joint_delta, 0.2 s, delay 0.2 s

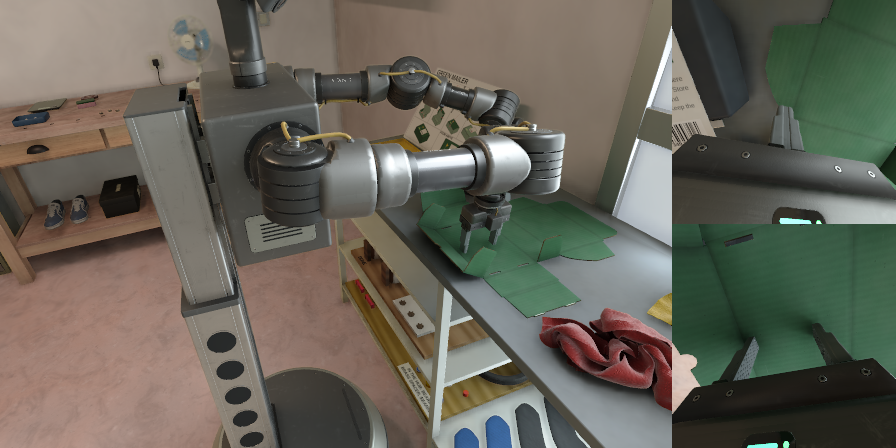R joints 86 6 -103 78 -69 2 69, 545 -32 16, -1 12 -99, 100 6 0, 77. L joints 92 -8 -135 36 -55 28 -28, 712 101 46, 17 2 -99, 9 -100 0, 0. Torso joints 726. Base. Camera -10 -798 654, 20 83 -53, 96 -28 -7

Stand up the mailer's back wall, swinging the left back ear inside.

R490500494494511494490501 L494494491484503511497500 T499 B500500500
